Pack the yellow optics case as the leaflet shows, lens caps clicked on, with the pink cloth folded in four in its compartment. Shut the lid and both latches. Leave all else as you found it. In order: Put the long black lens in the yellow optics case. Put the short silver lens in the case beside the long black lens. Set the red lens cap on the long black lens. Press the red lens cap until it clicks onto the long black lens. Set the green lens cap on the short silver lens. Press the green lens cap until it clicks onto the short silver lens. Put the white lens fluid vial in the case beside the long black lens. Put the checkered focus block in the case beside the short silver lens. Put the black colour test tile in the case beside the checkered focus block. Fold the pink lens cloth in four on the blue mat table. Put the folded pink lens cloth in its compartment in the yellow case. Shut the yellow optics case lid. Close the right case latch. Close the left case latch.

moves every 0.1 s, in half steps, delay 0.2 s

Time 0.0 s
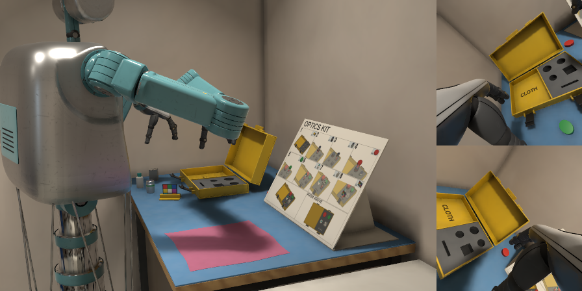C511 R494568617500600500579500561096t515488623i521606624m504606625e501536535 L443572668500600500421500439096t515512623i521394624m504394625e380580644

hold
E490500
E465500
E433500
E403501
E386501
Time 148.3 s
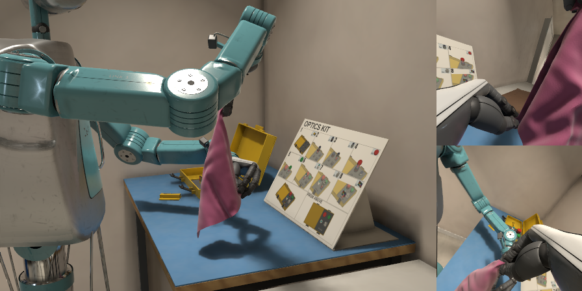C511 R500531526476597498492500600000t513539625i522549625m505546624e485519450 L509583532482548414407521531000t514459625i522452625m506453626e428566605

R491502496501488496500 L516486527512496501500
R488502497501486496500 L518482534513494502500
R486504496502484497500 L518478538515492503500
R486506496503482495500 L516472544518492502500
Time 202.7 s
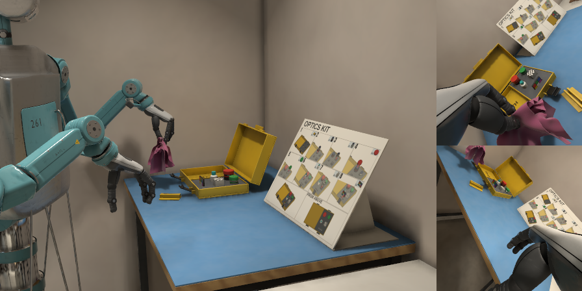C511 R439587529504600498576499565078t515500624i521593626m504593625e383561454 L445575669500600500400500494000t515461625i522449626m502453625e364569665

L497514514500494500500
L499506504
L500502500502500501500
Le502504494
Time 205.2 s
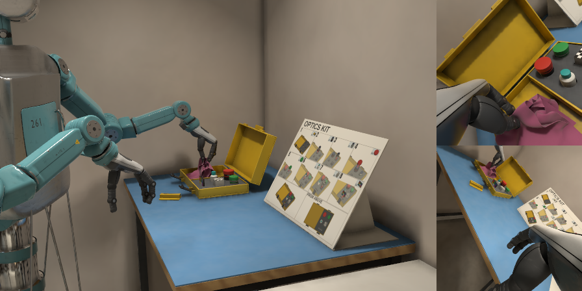C511 R439587529504600498576499565078t515500624i521593626m504593625e383561454 L484600688491600498402491480000t515461625i522449626m502454625e397561663

L515522505t502479491i498513494m502503497
Lt500495497i499500499m502492500
Lt500507499i499489500m501486501
Lt499510499i499486500m501485500
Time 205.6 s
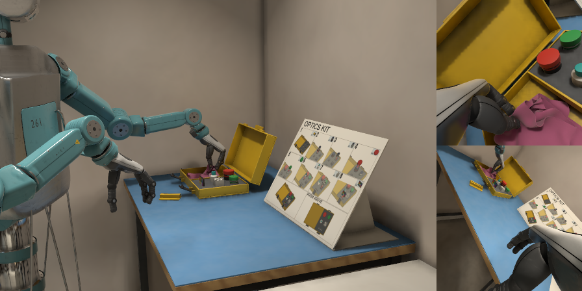C511 R439587529504600498576499565078t515500624i521593626m504593625e383561454 L489608689487599497403486480000t516461625i522448626m503453625e406556661

Lt500511500i499489499m500489500
Lt500505500i500496499m500495500
L500500500499500502500m500499500
Li500502500
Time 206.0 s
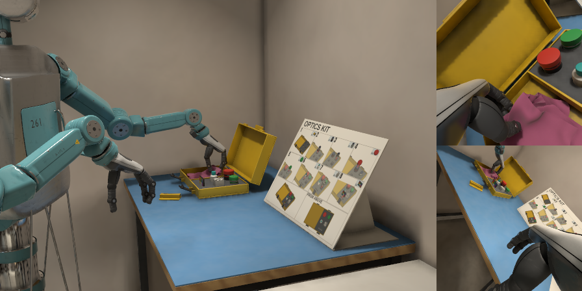C511 R439587529504600498576499565078t515500624i521593626m504593625e383561454 L490608689487599498403487480016t515468624i521436626m504438625e406556661

hold
hold
L508492503
L516482503
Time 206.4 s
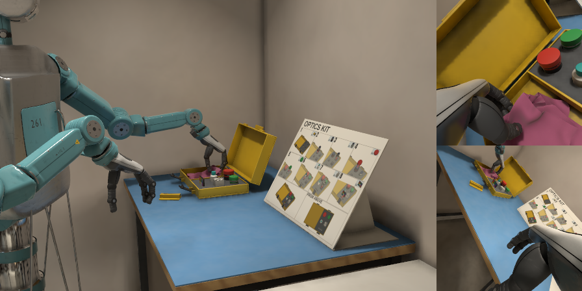C511 R439587529504600498576499565078t515500624i521593626m504593625e383561454 L490608689486599497403486480018t515470624i521437625m504437625e406556661

L518468504
L511458504t500504500i500496500m500496500
L504448501i500495500
L498444499
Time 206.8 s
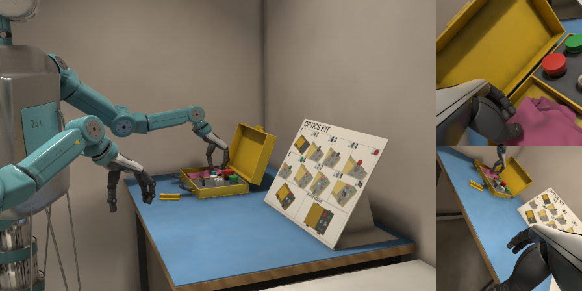C511 R439587529504600498576499565078t515500624i521593626m504593625e383561454 L492604690486599497403486480018t515470624i521438625m504437625e409553661

L496450499
L496462499
L496480499
hold
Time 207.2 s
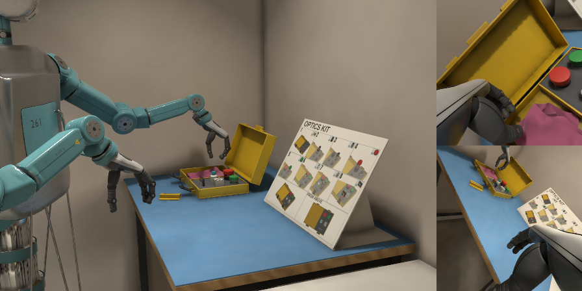C511 R439587529504600498576499565078t515500624i521593626m504593625e383561454 L492593690487599497403486480026t515473624i521433625m504433625e409552663

L500500500
hold
L501500498501500498500t500504500i500497500m500496500
L499502496498500493500t500509500i500491500m500491500
L499506491496500488500
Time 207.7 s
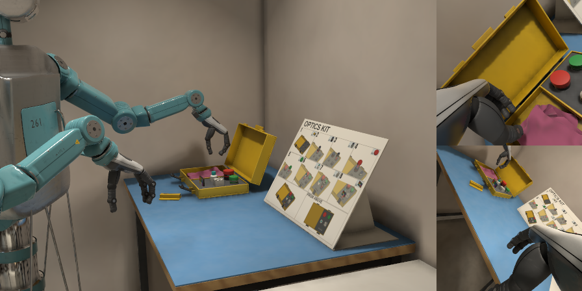C511 R439587529504600498576499565078t515500624i521593626m504593625e383561454 L492591690486599497403486480026t515473624i521433625m504433625e409551663

L499508485494498481500
L498510480492498474500
L498510480491500472500
L498510480491500472500
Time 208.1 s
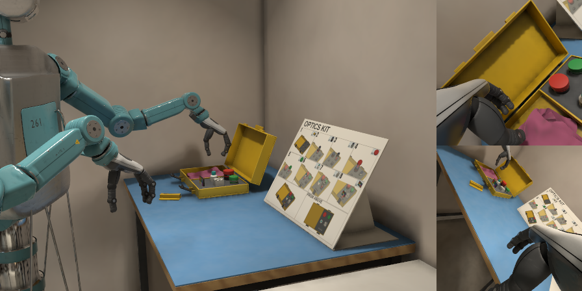C511 R439587529504600498576499565078t515500624i521593626m504593625e383561454 L492591688495600495402494480042t515481624i521424625m504424625e405556663

L499510478491498472500
L499512478491498472500
L499512478491500472500
L498512480492500472500
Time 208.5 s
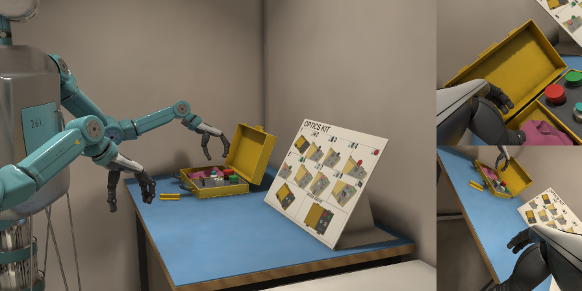C511 R439587529504600498576499565078t515500624i521593626m504593625e383561454 L493594683517598488403514479044t515482624i521424625m504424625e396564660

L499512478492498472500
L499512478491498472500e473530466
L498512480491500472500
L497514482492500472500
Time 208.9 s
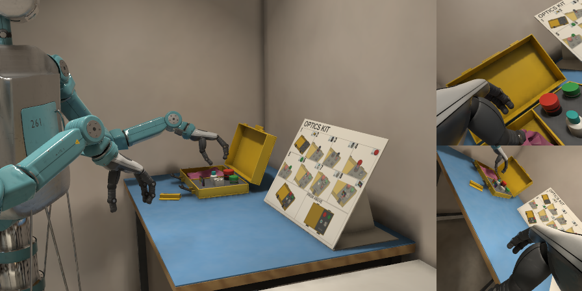C511 R439587529504600498576499565078t515500624i521593626m504593625e383561454 L493596678537591483408533477044t515482624i521424625m504424625e388571655

L500522481494498479500
L500530481496498488500
L501534479
L501532484
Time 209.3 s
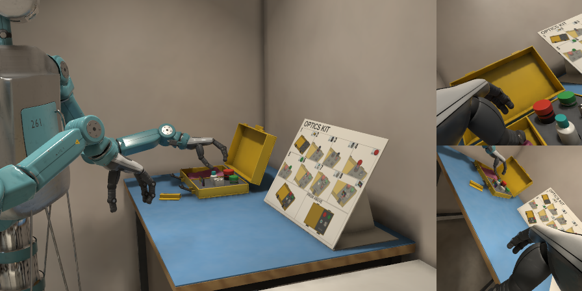C511 R439587529504600498576499565078t515500624i521593626m504593625e383561454 L493599674554581478416548474044t515482624i521424625m504424625e383576649

L501520490
hold
hold
L500500500
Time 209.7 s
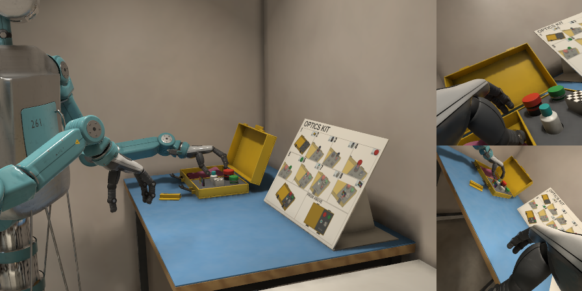C511 R439587529504600498576499565078t515500624i521593626m504593625e383561454 L494605671556580477417550473044t515482624i521424625m504424625e383577646

hold
L499504502
L499508502
L498510499
L498510499
L498510499
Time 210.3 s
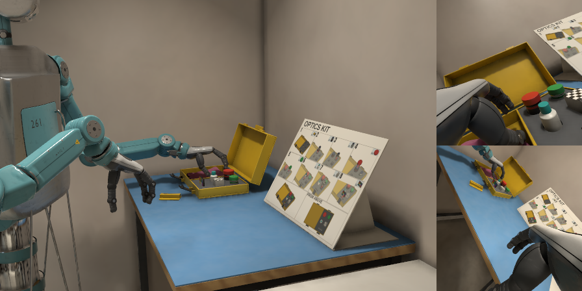C511 R439587529504600498576499565078t515500624i521593626m504593625e383561454 L494606671555580477417550474044t515482624i521424625m504424625e383577646

L500510500
L500510500
L500508500
L498510499
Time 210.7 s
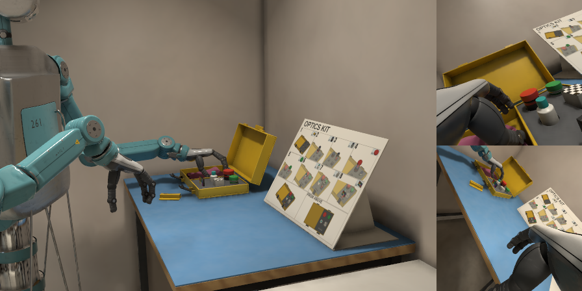C511 R439587529504600498576499565078t515500624i521593626m504593625e383561454 L493608671555580477417550474044t515482624i521424625m504424625e383577646

L498510499
L498510499
L497510501
L500500500t499502501
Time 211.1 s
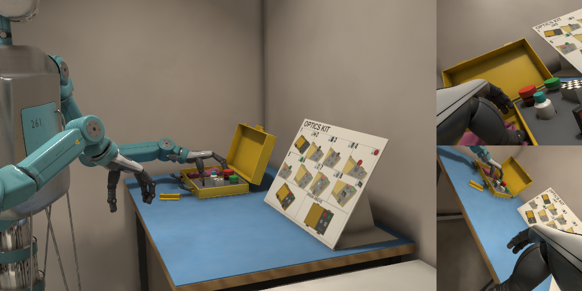C511 R439587529504600498576499565078t515500624i521593626m504593625e383561454 L493610671556580477417550473043t515482624i521424625m504424625e383577646

hold
Lt499504501
hold
Lt499504500
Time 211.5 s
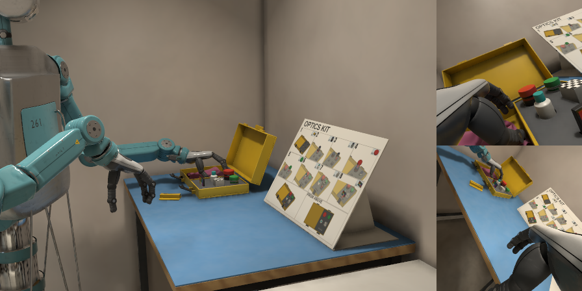C511 R439587529504600498576499565078t515500624i521593626m504593625e383561454 L493610671555580477417550473042t516481624i521424625m504424625e383577646

hold
hold
hold
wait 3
Lt498504500
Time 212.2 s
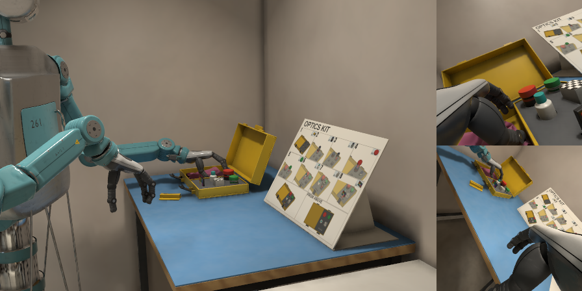C511 R439587529504600498576499565078t515500624i521593626m504593625e383561454 L493610671555580477417550473044t515482624i521424625m504424625e383577646

hold
L498504499
L496504499t498503501
L489504496
L480504496
L477504494t499505500
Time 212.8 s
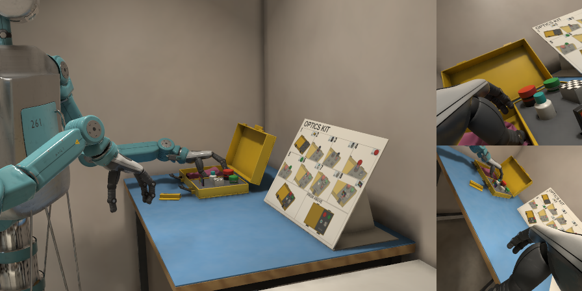C511 R439587529504600498576499565078t515500624i521593626m504593625e383561454 L493610670555580477417550473043t515482624i521424625m504424625e382577646

L475504494
L475504492
L479504493
L486500497t499505500
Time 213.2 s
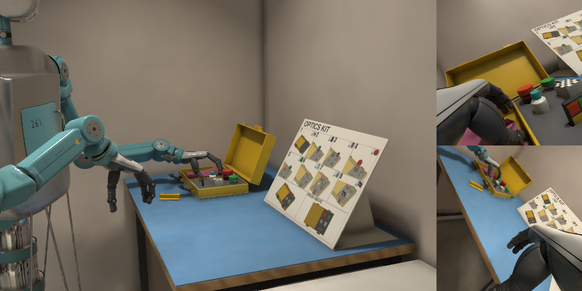C511 R439587529504600498576499565078t515500624i521593626m504593625e383561454 L488610670556580477417550473043t515482625i521424625m504424625e378579645

L494494500t499506500
L499478502
L501456504t500502500
L506440513500502500500t501497500
